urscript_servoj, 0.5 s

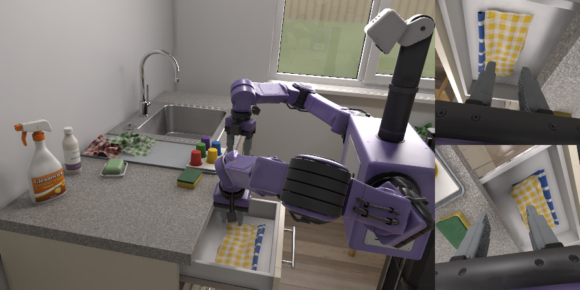R joints 102 52 94 109 58 123 123, 463 -187 1042, 0 0 -100, -96 29 0, 53. L joints 130 40 48 118 -41 -57 -20, 432 83 958, 0 -33 -94, 100 -2 0, 35. Torso joints 730. Base. Camera 326 902 1555, 17 -90 -41, -98 -21 4
servoj([1.7759, 0.9000, 1.6347, 1.9091, 1.0209, 2.1533, 2.1480]) # right
rq_move(110) # right
servoj([2.2623, 0.6940, 0.8465, 2.0589, -0.7185, -0.9974, -0.3467]) # left
rq_move(161) # left
set_torso([0.730])
set_base([0.000, 0.000, 0.0000])

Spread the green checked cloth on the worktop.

servoj([1.8166, 0.8324, 1.5542, 1.5258, 0.9693, 2.1700, 2.0407]) # right
servoj([2.2067, 1.0218, 0.9653, 2.0055, -0.4465, -1.0746, -0.6738]) # left
